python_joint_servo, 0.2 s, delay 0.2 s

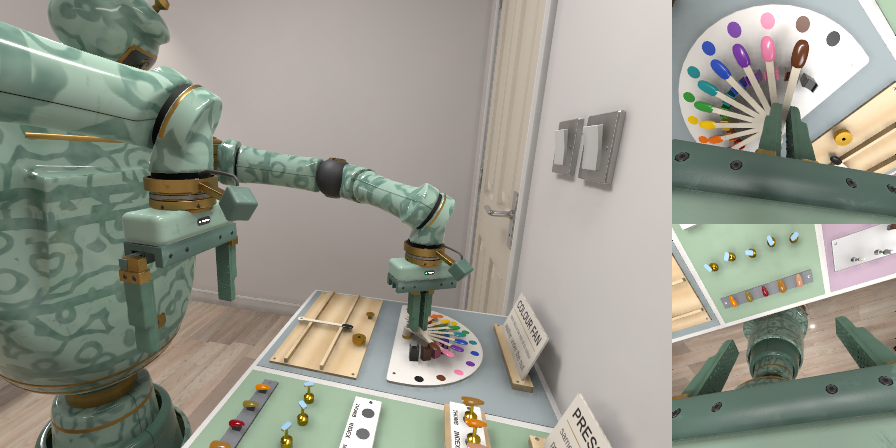R joints 123 40 -103 126 136 -98 113, 385 -141 180, 0 0 -100, 0 -100 0, 110. L joints 93 24 -90 67 117 -102 19, 607 166 51, 0 0 -100, -83 -56 0, 7. Torso joints 273. Base. Camera 653 -420 366, -32 92 -23, 94 34 2
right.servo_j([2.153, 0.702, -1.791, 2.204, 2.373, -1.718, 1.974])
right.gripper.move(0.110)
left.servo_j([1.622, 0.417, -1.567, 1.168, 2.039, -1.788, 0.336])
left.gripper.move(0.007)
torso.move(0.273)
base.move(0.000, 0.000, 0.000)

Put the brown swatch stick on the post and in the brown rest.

left.servo_j([1.606, 0.415, -1.567, 1.162, 2.022, -1.772, 0.326])
left.gripper.move(0.006)
